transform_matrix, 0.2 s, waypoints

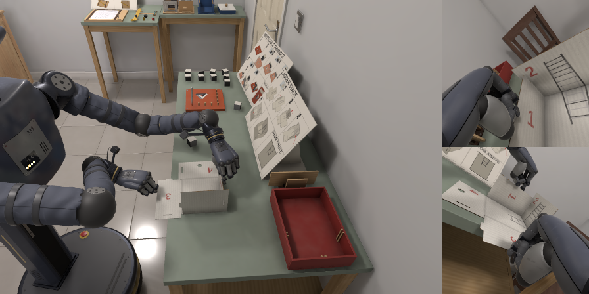R 411 109 830, 50 6 -86, 87 -1 50, 0, tips 21 44 81, 18 44 123, 6 43 74, -10 40 66, -22 39 60. L 658 138 904, 22 -30 -93, -52 77 -37, 0, tips 21 -44 80, 17 -49 125, 6 -44 74, -10 -40 66, -22 -39 60. Base. Camera 720 -507 1627, -9 75 -66, 99 15 3
right matrix: -0.023 0.866 0.499 0.411 0.998 -0.006 0.057 0.109 0.052 0.500 -0.864 0.830; gripper: 0.000; thumb: 0.021 0.044 0.081; index: 0.018 0.044 0.123; middle: 0.006 0.043 0.074; ring: -0.010 0.040 0.066; little: -0.022 0.039 0.060
left matrix: -0.827 -0.519 0.216 0.658 -0.562 0.769 -0.305 0.138 -0.008 -0.374 -0.927 0.904; gripper: 0.000; thumb: 0.021 -0.044 0.080; index: 0.017 -0.049 0.125; middle: 0.006 -0.044 0.074; ring: -0.010 -0.040 0.066; little: -0.022 -0.039 0.060
base: 0.000 0.000 0.000

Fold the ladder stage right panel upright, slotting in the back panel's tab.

right matrix: -0.023 0.866 0.499 0.415 0.998 -0.007 0.057 0.110 0.053 0.499 -0.865 0.838; thumb: 0.021 0.045 0.081; index: 0.018 0.048 0.125; middle: 0.006 0.043 0.075; little: -0.023 0.039 0.061
left matrix: -0.827 -0.522 0.211 0.659 -0.563 0.767 -0.309 0.138 0.000 -0.374 -0.927 0.891; thumb: 0.021 -0.041 0.084; index: 0.017 -0.048 0.125; middle: 0.006 -0.043 0.074; little: -0.023 -0.039 0.061
